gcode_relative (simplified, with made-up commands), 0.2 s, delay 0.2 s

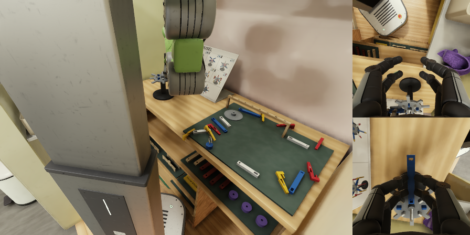R 541 -72 143, 0 -1 -100, -88 47 0, 9, tips 19 -12 145, 18 13 145, -18 12 145, -18 -13 145. L 365 141 155, 10 -6 -99, 56 83 0, 38, tips 18 27 147, 18 -27 147, -18 -27 147, -18 27 147. Base. Camera -394 -249 558, 79 13 -60, 16 -99 0

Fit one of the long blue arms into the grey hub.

T1 G91 G1 X0.3 Y-0.4 Z-2.0 A0.0 B0.0 C0.0 S0.0
T1 M100 (thumb) 0.1 -10.8 7.8
T1 M100 (index) 0.0 15.0 11.0
T1 M100 (middle) 0.0 14.1 12.0
T1 M100 (ring) 0.0 -14.0 10.0
